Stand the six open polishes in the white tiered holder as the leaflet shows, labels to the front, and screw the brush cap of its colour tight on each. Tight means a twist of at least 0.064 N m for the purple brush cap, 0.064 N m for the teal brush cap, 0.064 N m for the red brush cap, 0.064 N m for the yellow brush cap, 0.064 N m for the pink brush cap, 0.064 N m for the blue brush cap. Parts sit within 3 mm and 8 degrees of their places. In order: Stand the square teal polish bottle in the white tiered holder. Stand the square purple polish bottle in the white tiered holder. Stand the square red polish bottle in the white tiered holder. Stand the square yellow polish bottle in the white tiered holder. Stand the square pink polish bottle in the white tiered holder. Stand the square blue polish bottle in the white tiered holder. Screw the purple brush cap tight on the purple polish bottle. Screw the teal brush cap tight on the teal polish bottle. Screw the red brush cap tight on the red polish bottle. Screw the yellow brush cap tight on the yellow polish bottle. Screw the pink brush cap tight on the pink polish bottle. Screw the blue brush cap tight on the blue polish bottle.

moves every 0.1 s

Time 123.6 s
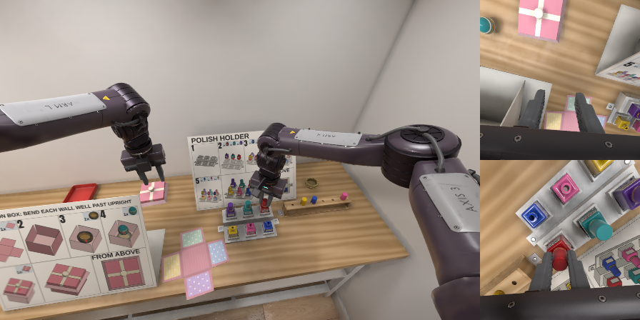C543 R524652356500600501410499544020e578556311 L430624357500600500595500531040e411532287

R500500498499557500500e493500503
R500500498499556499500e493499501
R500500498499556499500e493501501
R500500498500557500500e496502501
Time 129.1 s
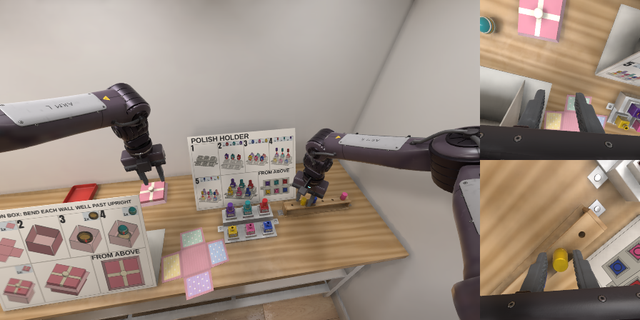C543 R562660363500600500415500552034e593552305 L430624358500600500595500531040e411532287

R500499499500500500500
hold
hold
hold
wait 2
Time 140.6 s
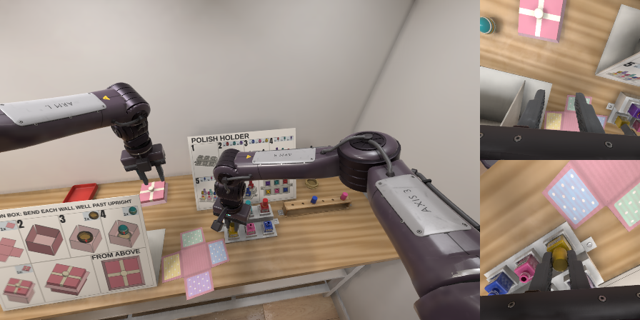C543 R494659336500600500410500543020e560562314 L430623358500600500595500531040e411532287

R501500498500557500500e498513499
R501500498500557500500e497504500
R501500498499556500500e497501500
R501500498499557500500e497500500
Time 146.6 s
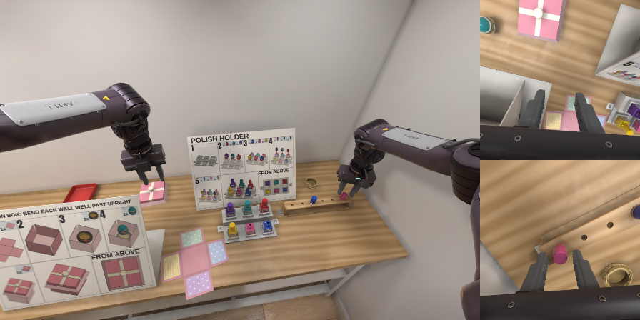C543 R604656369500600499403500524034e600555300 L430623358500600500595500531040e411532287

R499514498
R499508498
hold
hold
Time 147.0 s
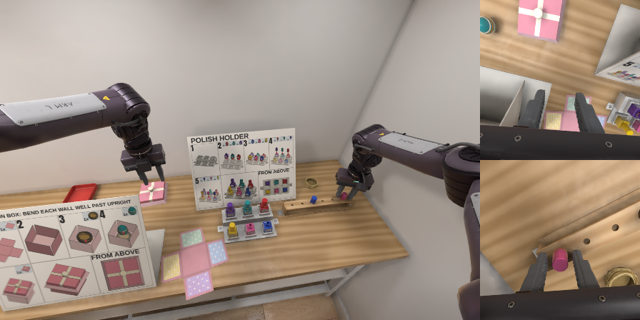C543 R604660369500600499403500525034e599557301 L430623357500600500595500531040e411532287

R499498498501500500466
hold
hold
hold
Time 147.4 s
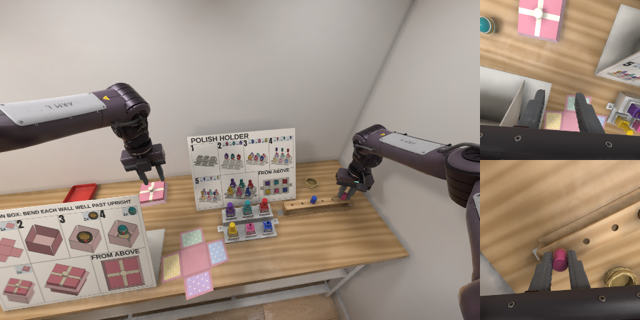C543 R604660369500600500403500525020e599557300 L430623358500600500595500531040e411532287

hold
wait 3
R499488498
R499476498500499499500
R495464496500489500500
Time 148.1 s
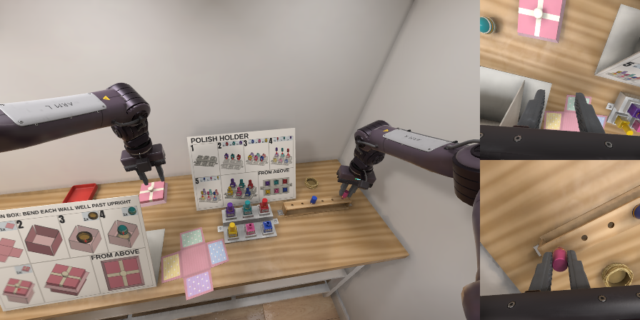C543 R604655369500600500403500524019e601554299 L430623357500600500595500531040e411532287

R488457494500477500500
R475461490500466500500
R462471486499458500500
R452482483499455500500e496481500
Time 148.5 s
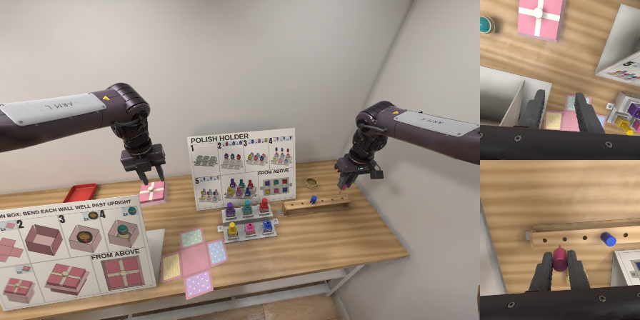C543 R596640367500600501401500484019e605544296 L430623358500600500595500531040e410532287

R447489482500457500500
R445494481500459500500
R445497481499461500500
R445499480499462500500
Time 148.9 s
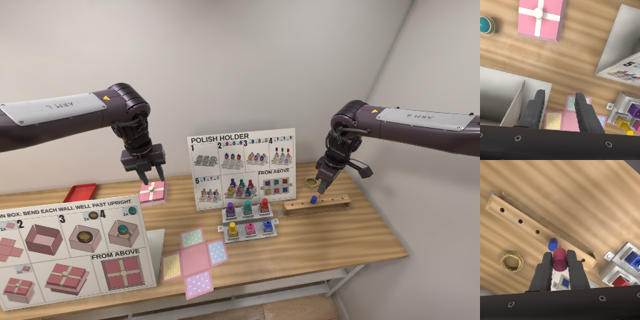C543 R570636358500600500438500422019e602538297 L430623358500600500595500531040e411532287

R445499481500462500500
R444499481500462501500
R445499481500462501500e477499515
R446500481500462500500e473500516
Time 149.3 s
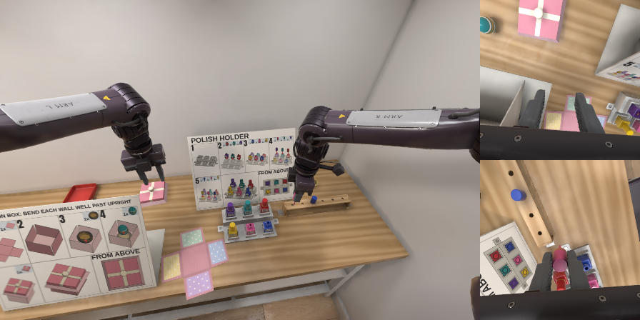C543 R548636351500600500485500401019e594536302 L430623358500600500595500531040e411532287

R447500481500462500500
R448502482500462500500
R449505482499461501500
R454511483499460501500
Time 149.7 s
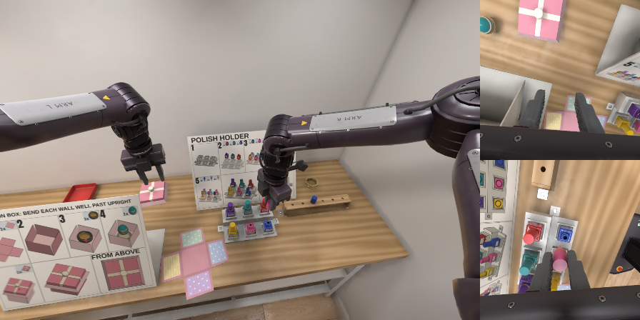C543 R522637342500600500550500414019e580534308 L430623358500600500595500531040e411532287

R461516486500461500500
R474519491500469500500
R488518495500478501500
R497511498500489501500
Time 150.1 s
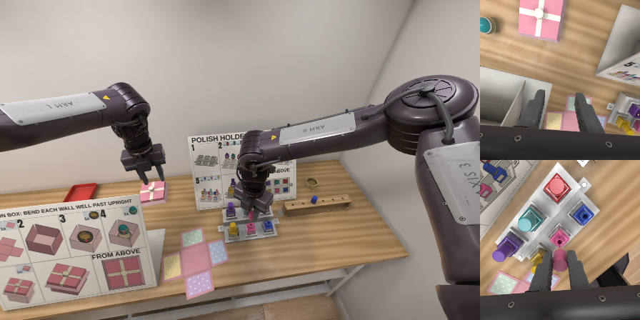C543 R510645338500600499585499447019e569537312 L430623358500600500595500531040e412532287

R500503499501497501500
hold
R501499498500500500500
R501500499
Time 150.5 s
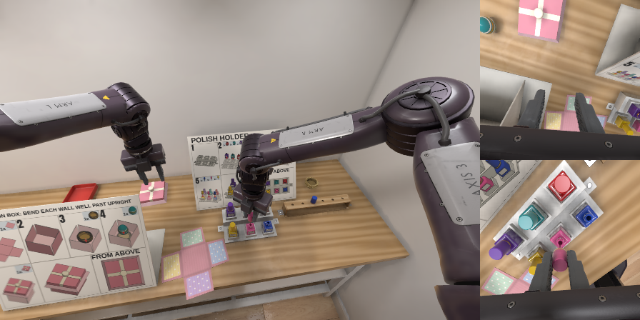C543 R510646338500600500586500450019e568537312 L430623358500600500595500531040e411532287

R501505500
R502511499
R502516499
R501518499
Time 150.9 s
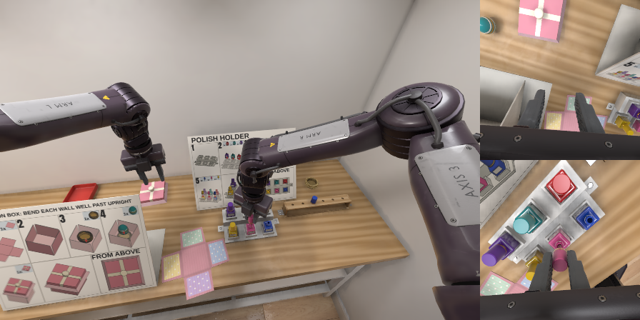C543 R510651338500600500586500450019e567540313 L430623358500600500595500531040e411532287

R500515499
R500512499
R500509499
R501507499500503500500
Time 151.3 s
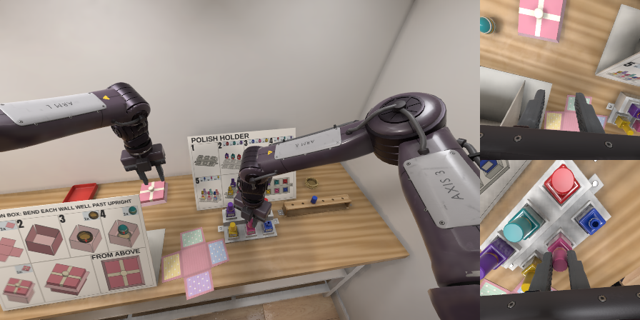C543 R510657338500600500586500450019e566543313 L430623358500600500595500531040e411532287

R501504499500517500500
R501501499500532500500
R500500499500545500500
R500500499500552500500
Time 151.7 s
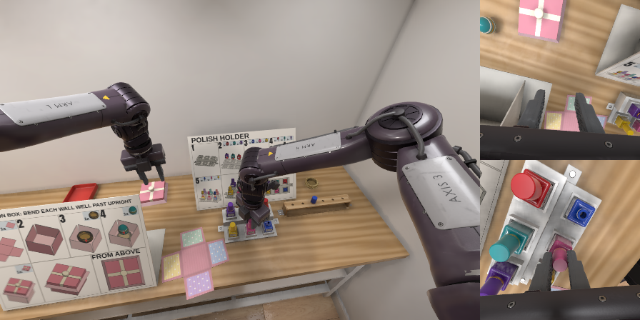C543 R510658338500600500556500417019e568548314 L430623358500600500595500531040e411532287

R500500499500555500500
R500500499500556500500e504514500
R500500499501555500500
R500500499501555500500
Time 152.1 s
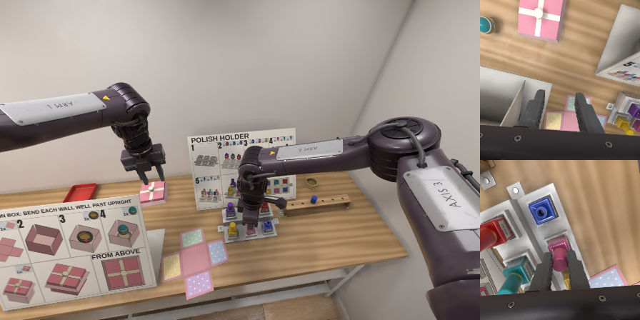C543 R510658338500600500485500401019e571554313 L430623358500600500595500531040e411532287

R500500499500555501500
R500500499500556501500
R500500499500556500500
R500500499500555500500e500511499
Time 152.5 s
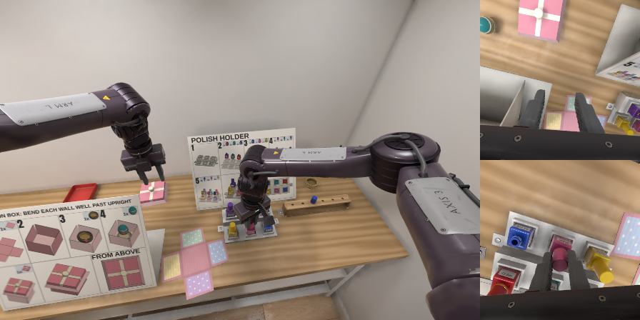C543 R510658338499600500416499446019e573561312 L430623358500600500595500531040e411532287

R500500499500555500500
R500500499500555500500
R500500499500555500500e498504500
R500500499500556500500
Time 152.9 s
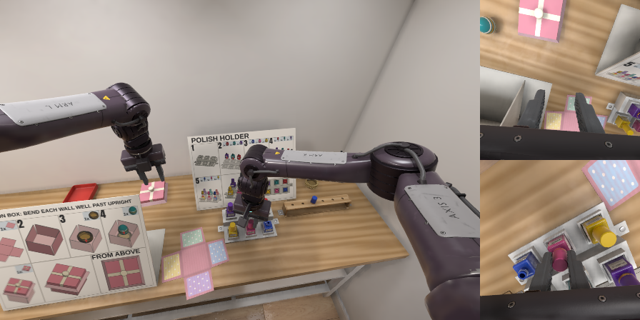C543 R510659338500600500404500528019e574564312 L430623358500600500595500531040e411532287

R500500499500556500500e497498501
R501500499500555500500
R500500499500555500500e496500501
R501500499500556500500e496501501
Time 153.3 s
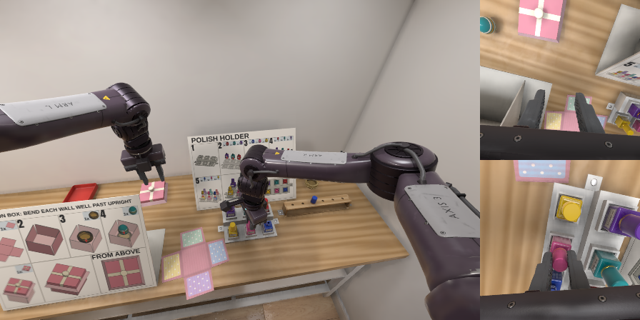C543 R510659338500600500458500591019e574564312 L430623358500600500595500531040e411532287

R501500499500555500500e495497502
R501500499500555500500
R500500499500555500500e495503501
R501500499500556500500e496501501
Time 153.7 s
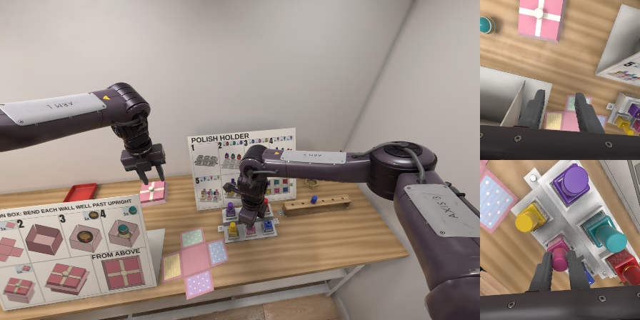C543 R510659338500600500541500591019e574564312 L430623358500600500595500531040e411532287

R501500499500556500500e497498501
R501500499500554500500
R500500499500548500500e499507499
R501500499500540500515
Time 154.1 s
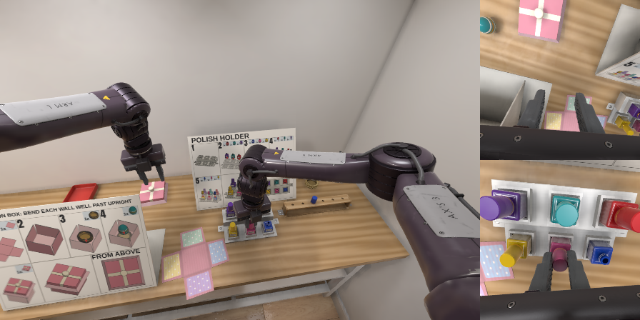C543 R510659338500600500597500524019e574565312 L430623358500600500595500531040e411532287

R501500499500523500509
R500500499500507500500
hold
hold
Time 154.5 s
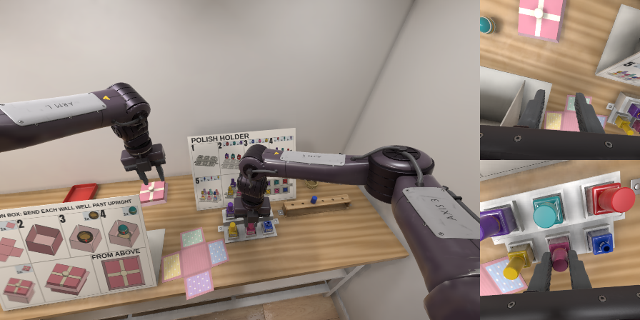C543 R510659338501600500600499503022e574567312 L430623358500600500595500531040e411532287

R501499499
R501499499500497500500
R500499499500483500500
R500499499500467501500
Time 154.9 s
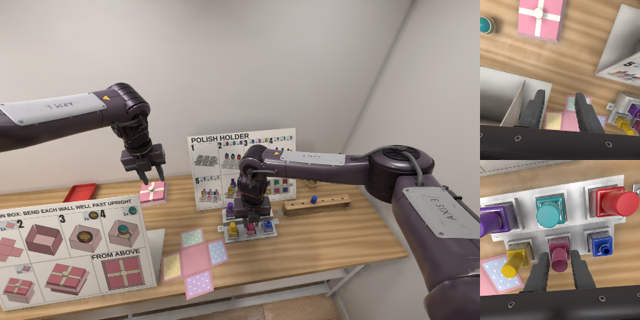C543 R510659338501600500599499515028e574566312 L430623358500600500595500531040e411532287

R500499499500454501500e496487503
R501499498500446500500
R500498498500444500500
R500499499500443500500
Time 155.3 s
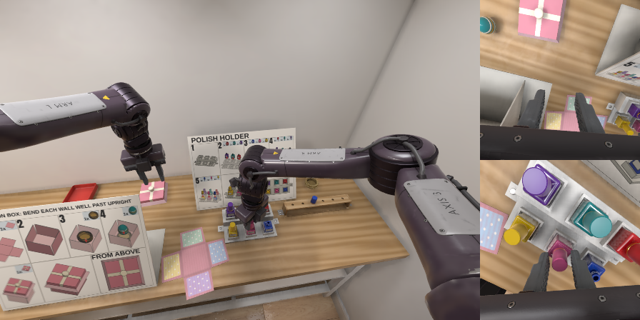C543 R510659338500600500560500580028e573561313 L430623358500600500595500531040e411532287

R500499499500443500500e491486503
R500499499500443500500
R501499499500443500500
R501499499500443500500
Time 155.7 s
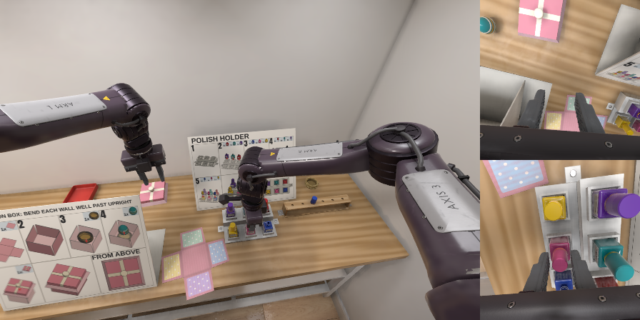C543 R510659338500600500488500599028e571555313 L430624358500600500595500531040e411532287

R500499499500443501500e492484502
R500499499500443501500
R500499499500444500500
R501499499500444500500
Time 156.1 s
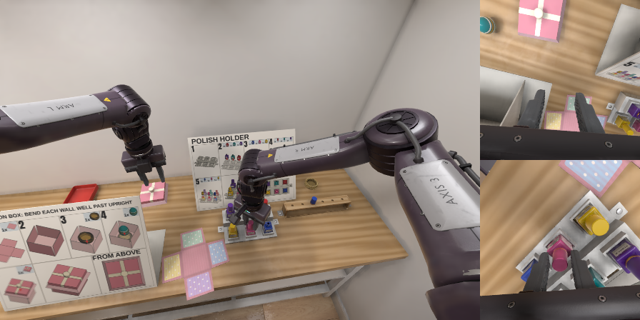C543 R510660338500600500416500554028e567549314 L430625358500600500595500531040e411532287

R501499499500443500500
R500499499500443500500e493493500
R500499499500443501500e497501500
R501499498500443501500e500503500
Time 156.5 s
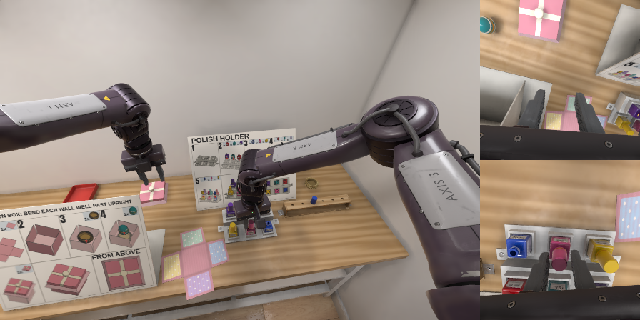C543 R510659338500600500408500460028e565545314 L430624358500600500595500531040e411532287

R501499499500444500500e499500500
R501499499500445500500e499501500
R500499499500450500500e498503501
R500499499500459500472e499503501
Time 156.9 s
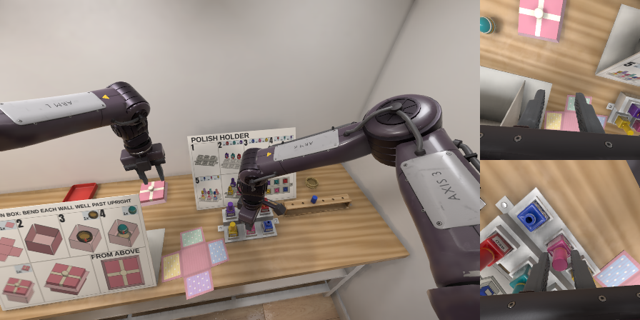C543 R510659338500600500467500405028e565545314 L430623358500600500595500531040e411532287

R501500499500477500500
R501500499500493500500
hold
hold
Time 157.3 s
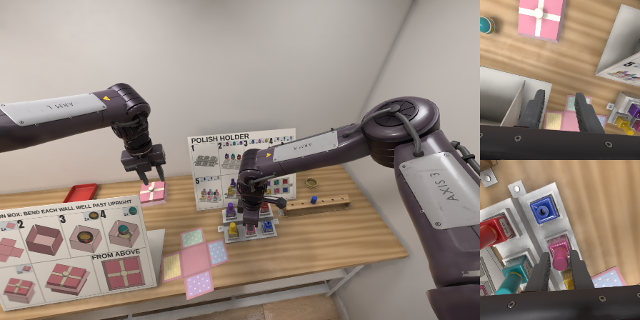C543 R510659338500600500488500401020e565545314 L430624358500600500595500531040e411532287

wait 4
R501500499
R502500499
hold
hold
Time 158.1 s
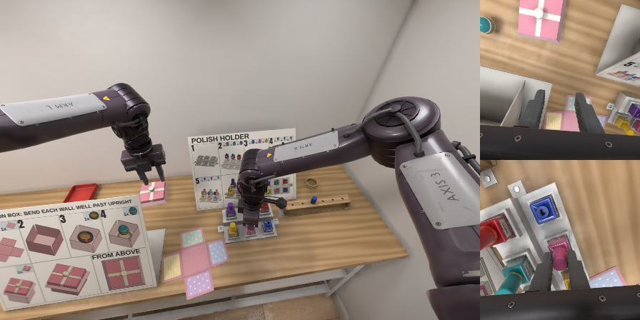C543 R510659338500600500487500401019e566545314 L430624358500600500595500531040e411532287

R502500499500500500500
R502500499500509500500
R502500500500525500500
R501500500500540500500
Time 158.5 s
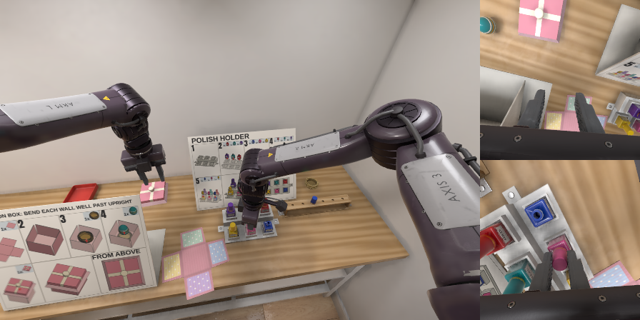C543 R511659338500600500470500405019e567546314 L430624358500600500595500531040e411532287

R501500500500551500500
R501500499500555499500
R501500499500556499500
R501500499501557500500e504515500
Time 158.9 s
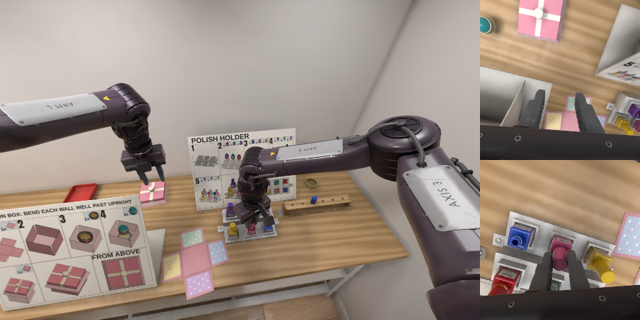C543 R510659338500600500410500457019e571554313 L430624358500600500595500531040e411532287

R501500499501557500500
R501500499500557500500
R501500499500557500500
R501500499500557499500e499513499
